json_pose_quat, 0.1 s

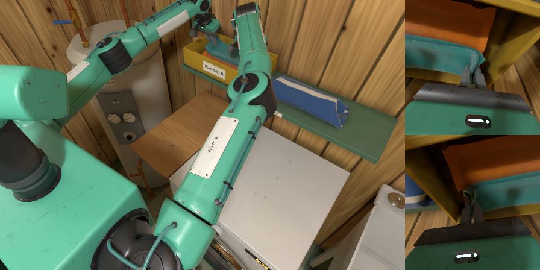R 869 -62 397, 41 -6 -91, 12 99 -1, 6. L 898 152 398, 41 -5 -91, 11 99 0, 12. Base. Camera 52 -377 899, 54 39 -75, 56 -83 -3
{"right": {"position": [0.869, -0.062, 0.397], "rotation": [0.211, 0.060, 0.975, -0.018], "gripper": 0.006}, "left": {"position": [0.898, 0.152, 0.398], "rotation": [0.212, 0.055, 0.976, -0.013], "gripper": 0.012}, "base": [0.000, 0.000, 0.000]}

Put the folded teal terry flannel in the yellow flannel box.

{"right": {"position": [0.869, -0.063, 0.397], "rotation": [0.211, 0.058, 0.976, -0.021], "gripper": 0.005}, "left": {"position": [0.898, 0.151, 0.397], "rotation": [0.212, 0.056, 0.976, -0.011], "gripper": 0.010}}
